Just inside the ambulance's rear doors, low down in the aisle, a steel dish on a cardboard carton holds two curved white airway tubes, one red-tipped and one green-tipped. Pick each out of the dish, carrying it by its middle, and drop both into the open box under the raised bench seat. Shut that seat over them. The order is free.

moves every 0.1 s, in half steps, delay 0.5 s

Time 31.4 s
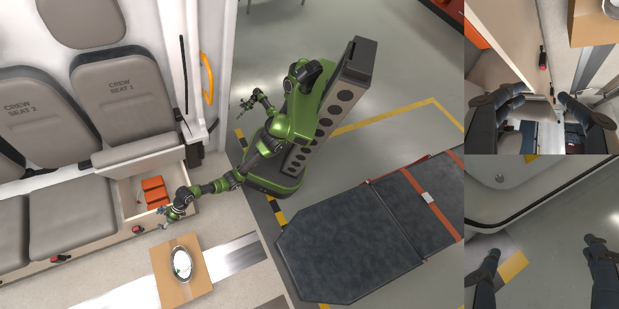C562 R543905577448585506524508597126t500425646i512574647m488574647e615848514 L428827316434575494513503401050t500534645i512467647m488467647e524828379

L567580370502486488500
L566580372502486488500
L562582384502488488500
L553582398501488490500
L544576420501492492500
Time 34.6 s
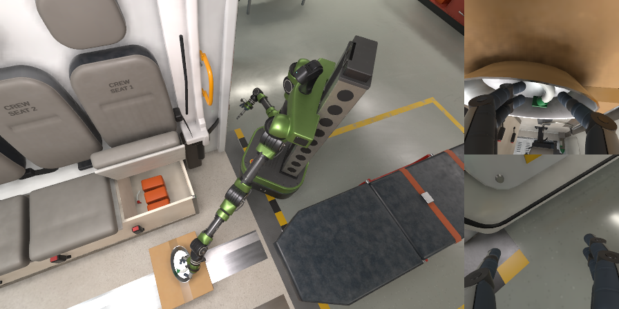C562 R543905577448585506524508597126t500425646i512574647m488574647e615848514 L455886262450585487532504405050t500534645i512467647m488467647e526809352

Lt500495500
Lt500495500i500506500m500506500
Lt500495500i500506500m500506500
Lt500495500i500506500m500506500
Lt500495500i500506500m500506500
Lt500499499i500502499m500502499
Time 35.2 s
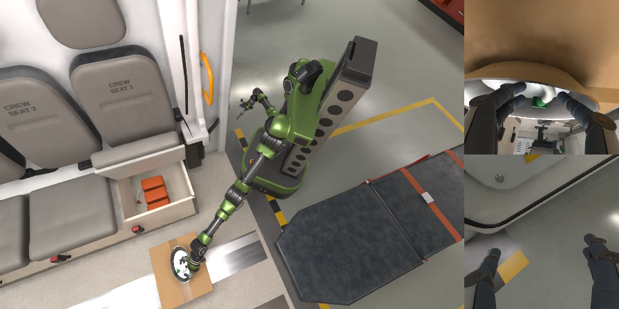C562 R543905577448585506524508597126t500425646i512574647m488574647e615848514 L455887262450586487532504405044t500531646i512470647m488470647e526809351

Lt500495498i500504498m500504498
Lt500490497i500507498m500507498
Lt500488497i500508498m500508498
hold
Li500509498
Lm500509498
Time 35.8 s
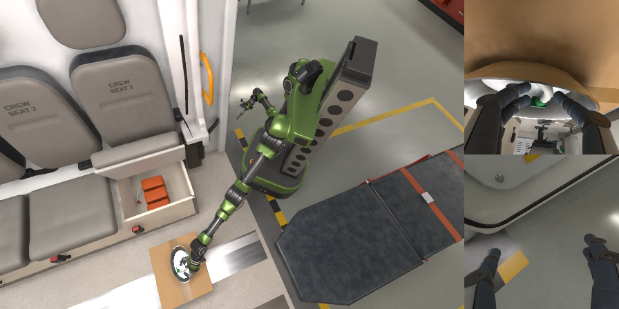C562 R543905577448585506524508597126t500425646i512574647m488574647e615848514 L455887262450586487532504405035t500528646i512475647m488476647e526809351

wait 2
L500486500
L500474500
L499450502
L498428506i500510497m500506498
L495406515499502502500t500490497i500512496m500504499
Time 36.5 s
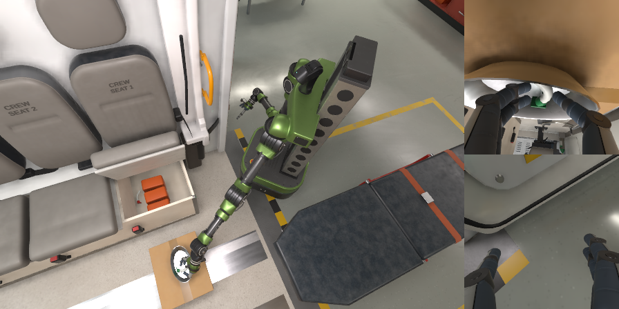C562 R543905577448585506524508597126t500425646i512574647m488574647e615848514 L455887262450586487532504405033t500526645i512475647m488476647e526809351

L488392530499504504500
L481384551499506504500
L472384571500508506500
L463386591499510508500
L454392607499512510500
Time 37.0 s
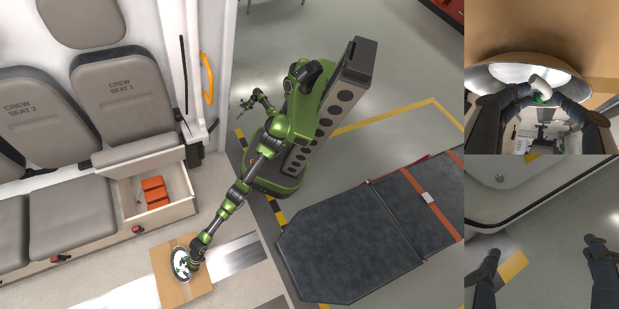C562 R543905577448585506524508597126t500425646i512574647m488574647e615848514 L455877263450585486532504405030t500525645i512475647m488480646e528814355

L450396618498514512500
L447400626498516512500
L447402628497516514500
L445402627497516514500
L439410625498516512500
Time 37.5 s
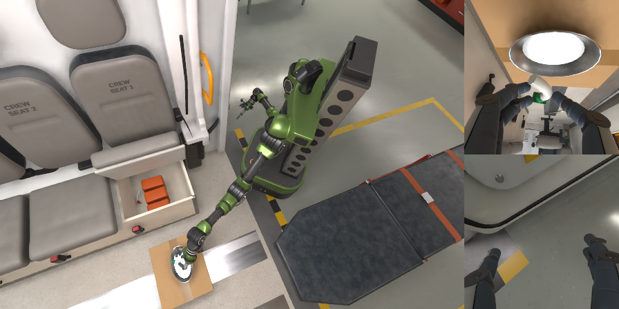C562 R543905577448585506524508597126t500425646i512574647m488574647e615848514 L449854277446583488526504404030t500524645i512475647m488479646e530823364

L432418621496514511500
L419436616497514509500
L408450612498514512500
L392468607499514510500
L381482604499512510500
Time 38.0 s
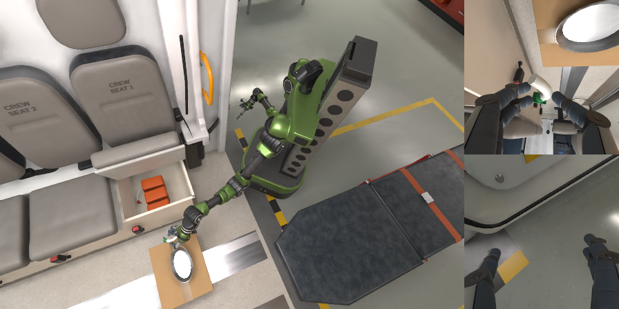C562 R543905577448585506524508597126t500425646i512574647m488574647e615848514 L437835302438578493516503401030t500524645i512475647m488479646e528828375

L372494600497512509500
L368502599497512509500
L369508595499512510500
L372514592499512510500
L382526581499510510500
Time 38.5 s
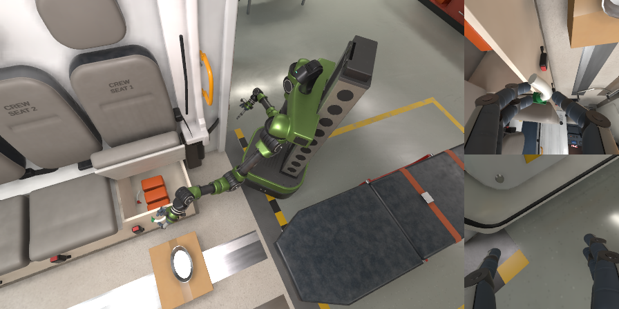C562 R543905577448585506524508597126t500425646i512574647m488574647e615848514 L418826325432573497507502400030t500524645i512475647m488479646e519826382

L394542570497508508500
L412564555498506506500
L429582542t500491498i500513496
L444598528
L456604517
